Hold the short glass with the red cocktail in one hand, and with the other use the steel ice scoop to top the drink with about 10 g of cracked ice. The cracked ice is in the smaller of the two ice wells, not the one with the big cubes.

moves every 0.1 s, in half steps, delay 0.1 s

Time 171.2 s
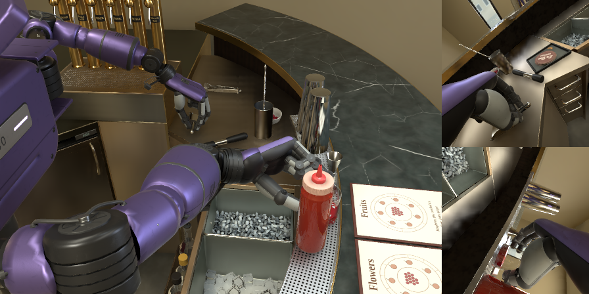C537 R560694451583535457546500589074t527529718i542629719m511629719r482575598l461573589e447620346 L462759646501600498400501507010t526437718i542401720m510401719r483425598l461427589e310648658

Rt500501500i500499500m500499500l500500501 Lt500501500i500501500m500501500l500500501
Rt500499500i500502500m500501500l500500501 Lt500501500i500498500m500498500l500500501
Rt500498500i500503500m500503500l501500500 L497500501t500502500i500497500m500497500l501500500
Rt500497500i500504500m500504500l501500500 Lt500502500i500496500m500496500l501500500
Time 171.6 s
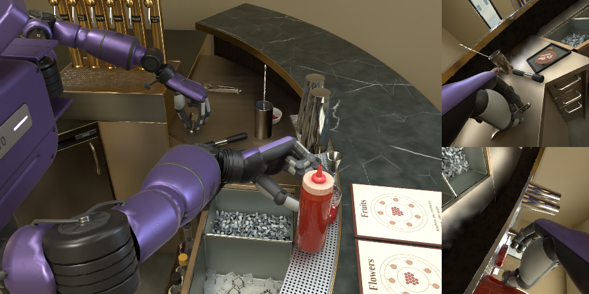C537 R560694451583535457546500589079t526526718i542631720m511631719r482575598l461573590e447620346 L462759646501600498400501507015t526440719i542399721m511399720r483425598l461427590e310648658

Rt500495500i500507500m500508500r500499503l501499502 Lt501506499i500491499m500492500r500501503l501501503
Rr500500506l502495505 Lt501507499i500491499m500492500r500500506l502505505
Rr500498506l501498505 Lt501505499r500502508l501502505
Rr501494507l501498509 Lt500501500i499498500r500502505l502504506
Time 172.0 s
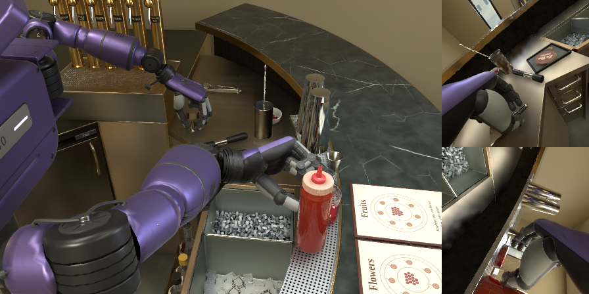C537 R560694452583535457546500589088t527524718i542638720m511639719r482574604l462569594e447620346 L462760646501600498400501507031t526447717i542390720m511390720r483426604l462430594e310648658

Rr501496507l501499508 Lr500505507l502503505
Rr500498506l501499507 Lr500502508l501503505
Rr500500504l501500503 Lr500502506l500500503
Rr500500503l501500502 Lr500500504l500499502
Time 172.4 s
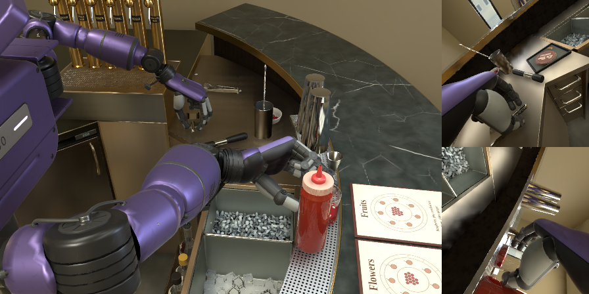C537 R560694452583535457546500589088t527524718i542638720m511639719r483569612l462568603e447620346 L462760646501600498400501507031t526446718i541390720m511390720r483430612l463434600e310648658

Rr500501503 Ll501499502
Ll501499502
R496498500r500501502 L497496501l500499502
R490496502t499498499 L497490501
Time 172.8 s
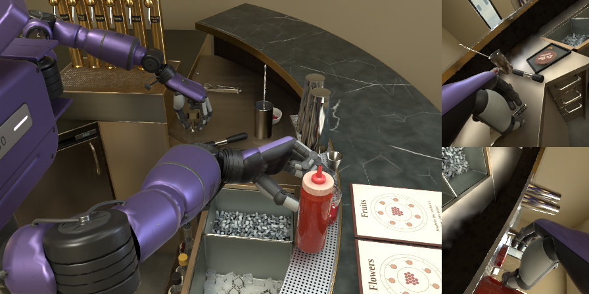C537 R560694452583535457546500589088t527523718i542638720m511639719r483570615l463568604e447620346 L462759646501600498400501507031t526446718i541390720m511390720r483430615l463432603e310648658

R482492505 L497480501e523506509
R474488512 L497470501
R467484518 L498460499
R461484521t500502501 L501454498
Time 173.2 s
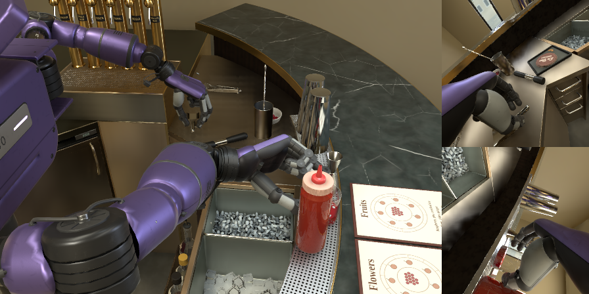C537 R556692454583535457546499589090t526522717i542638720m511639719r483570616l463568604e447618347 L462754646501600498400501507031t526446718i541390720m511390720r483430615l462432604e308648658

R457482521t500503501 L506444496e531502510
R456482523 L508434493
R451480528t500502500 L511432490
R443478531 L511440490
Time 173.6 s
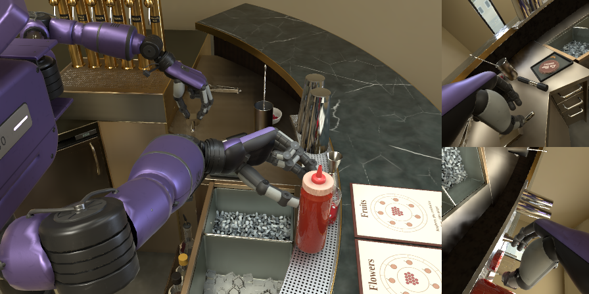C537 R548689458583535457546499589088t526524718i542638720m511639719r483570616l463568604e446616348 L464742645501600498400502506030t526446718i541390720m511390720r483430615l462432604e307648657

R441476532e503500526 L510454494
R445478531 L504468495
R456482523 L502482496
R470488517
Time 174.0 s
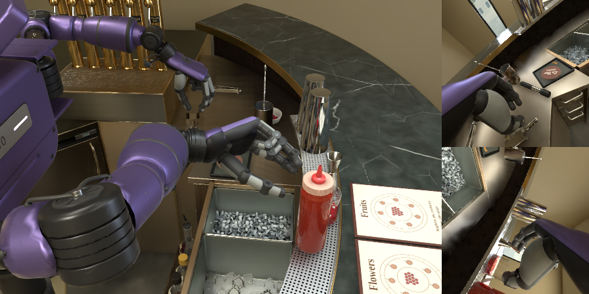C537 R536684464583535458546499589087t526525718i542638720m511639719r483570616l463568604e446611353 L466733643501600498400501506030t526446718i541390720m511390720r483430615l462432604e309647658

R481492511 L499498502
hold
hold
hold
